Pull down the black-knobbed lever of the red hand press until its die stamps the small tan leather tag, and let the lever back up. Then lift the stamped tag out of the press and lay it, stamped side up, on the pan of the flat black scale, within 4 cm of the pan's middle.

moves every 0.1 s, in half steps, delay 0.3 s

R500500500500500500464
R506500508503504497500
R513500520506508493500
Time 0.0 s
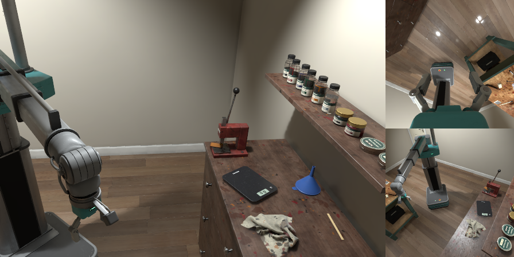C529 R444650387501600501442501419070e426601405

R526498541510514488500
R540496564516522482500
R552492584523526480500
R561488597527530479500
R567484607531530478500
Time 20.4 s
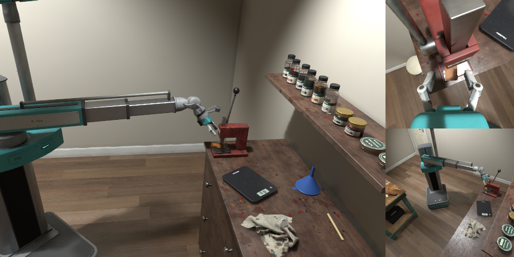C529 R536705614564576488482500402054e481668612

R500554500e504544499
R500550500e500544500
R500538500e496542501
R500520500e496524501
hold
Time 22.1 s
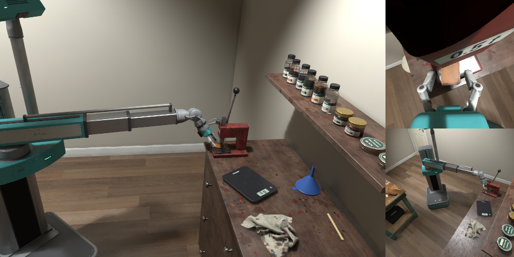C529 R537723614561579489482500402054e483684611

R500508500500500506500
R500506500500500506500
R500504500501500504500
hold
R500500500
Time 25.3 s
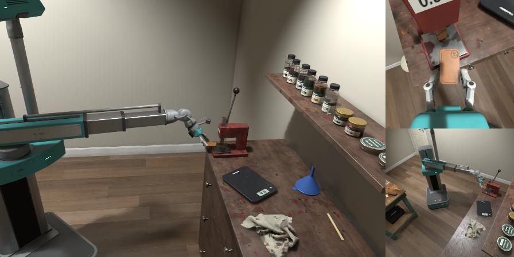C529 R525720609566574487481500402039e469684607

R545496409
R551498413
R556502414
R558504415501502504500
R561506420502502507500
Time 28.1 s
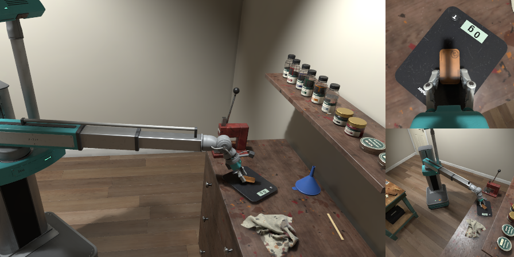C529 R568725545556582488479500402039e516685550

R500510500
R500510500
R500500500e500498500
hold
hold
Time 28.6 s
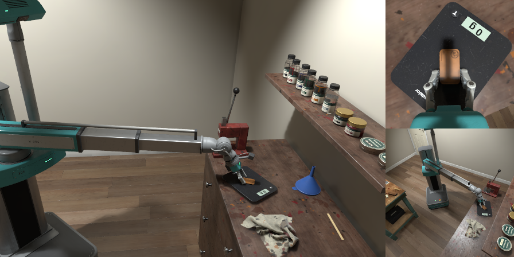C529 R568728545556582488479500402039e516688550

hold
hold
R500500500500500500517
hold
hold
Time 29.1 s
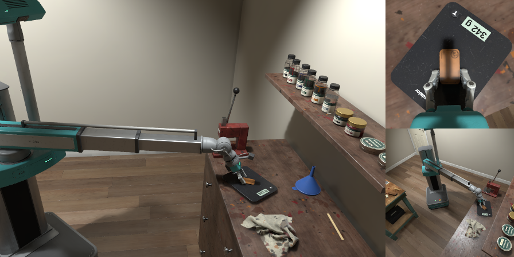C529 R568728545556582488479500402039e516688550

hold
hold
hold
hold
hold
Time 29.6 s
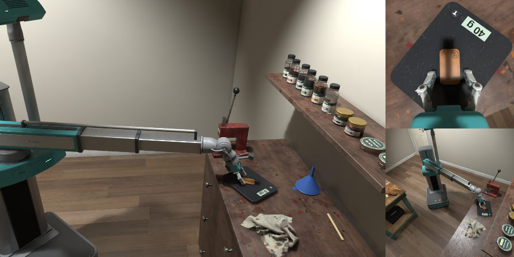C529 R568728545556582488479500402056e516688550

R500496500
R500484500e500486500
R500468500e500470500
R500454500e498460501
R500444500e496456501
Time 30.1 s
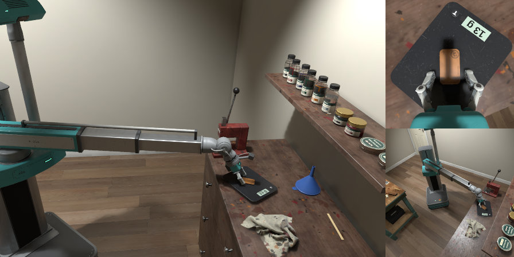C529 R568728545556582488479500402056e516688550

R498440499e493456502
R498446499e496456501
R500446500e499456502
R500448500e500456500
R500454500e502456501
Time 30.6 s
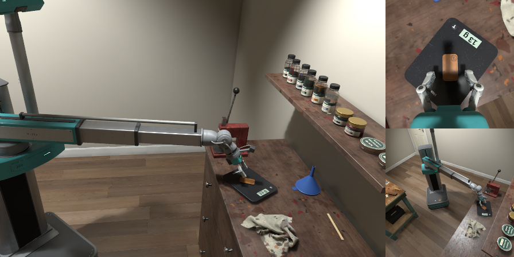C529 R568717545557581488479500402056e515677550

R500470500e506466500
hold
R500500500
hold
hold
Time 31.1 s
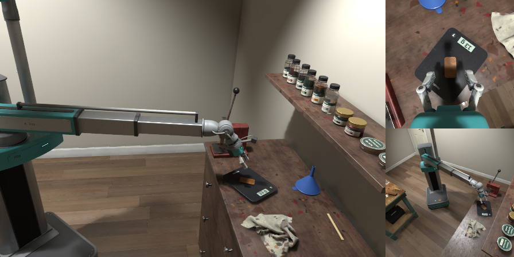C529 R568705545556582488479500402056e516665550

hold
hold
hold
hold
hold
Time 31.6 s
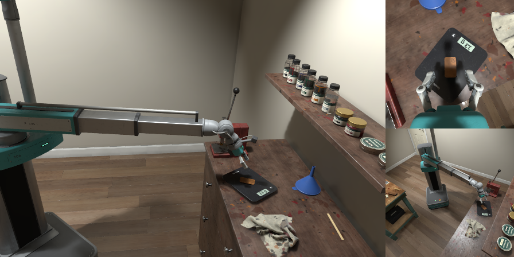C529 R568705545556582488479500402056e516665550

hold
hold
hold
hold
hold
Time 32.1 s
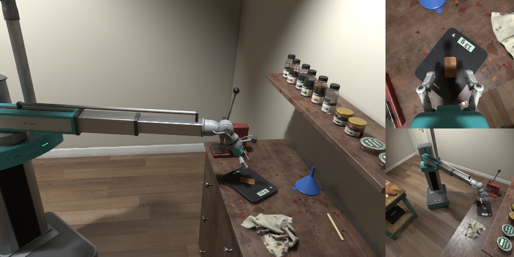C529 R568705545556582488479500402056e516665550

done
